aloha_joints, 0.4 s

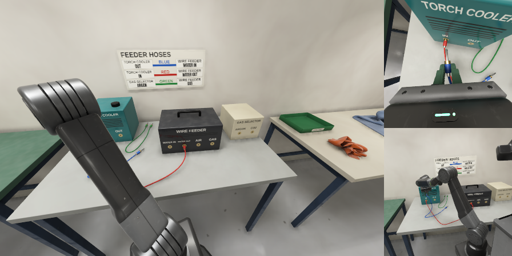R joints -31 38 61 -13 60 34, 680 247 190, 41 1 -91, 3 -100 0, 15. Torso joints 399. Base. Camera -86 -33 600, 77 -32 -55, -39 -92 0
[-0.542, 0.669, 1.063, -0.234, 1.049, 0.596, 0.13, 0.399, 0.000, 0.000, 0.000]

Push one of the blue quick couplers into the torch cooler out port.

[-0.534, 0.728, 1.050, -0.323, 1.071, 0.869, 0.00, 0.399, 0.000, 0.000, 0.000]
